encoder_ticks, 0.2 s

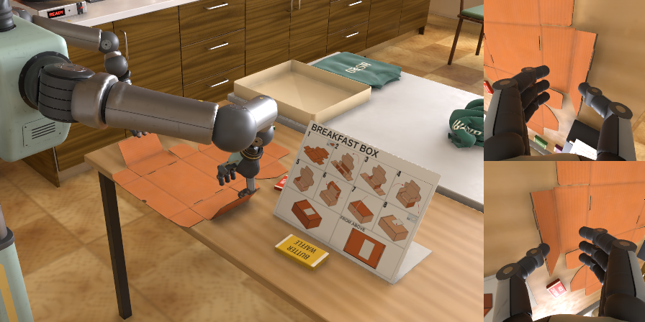R joints 75 55 -94 91 -60 11 35, 530 -250 98, 1 41 -91, 0 91 41, 44, tips 0 -32 145, 23 30 146, 0 30 146, -23 30 146. L joints 75 53 -94 92 -59 10 38, 528 225 99, 0 -42 -91, 0 91 -42, 43, tips 0 31 144, 23 -30 147, 0 -30 147, -23 -30 146. Torso joints 792. Base. Camera -434 -1274 1011, 60 62 -51, 72 -70 0
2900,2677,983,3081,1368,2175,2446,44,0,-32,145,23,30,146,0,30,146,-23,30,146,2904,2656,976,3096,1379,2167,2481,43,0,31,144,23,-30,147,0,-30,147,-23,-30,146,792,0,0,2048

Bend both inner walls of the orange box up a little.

2896,2679,985,3075,1374,2191,2437,30,0,-19,143,23,30,146,0,30,146,-23,30,146,2900,2659,979,3091,1385,2182,2471,32,0,20,143,23,-30,147,0,-30,147,-23,-29,147,791,0,0,2048
